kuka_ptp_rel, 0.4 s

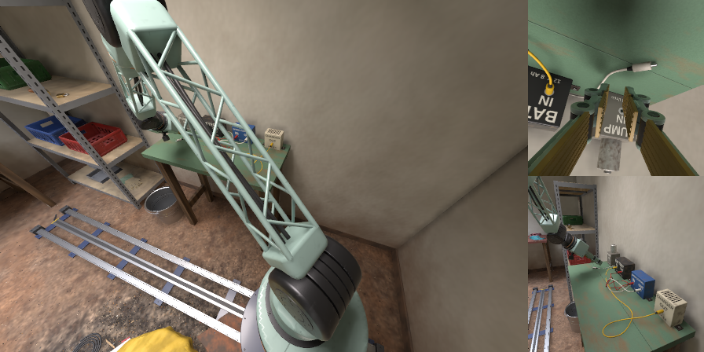R joints 3 48 93 -90 32 123, 1046 -234 65, 50 -56 -65, 74 67 -1, 24. Torso joints 36. Base. Camera 34 149 628, 47 -53 -70, -75 -66 0

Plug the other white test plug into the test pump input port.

PTP_REL {A1 4.32, A2 -2.56, A3 3.13, A4 -13.38, A5 -14.50, A6 -1.69}
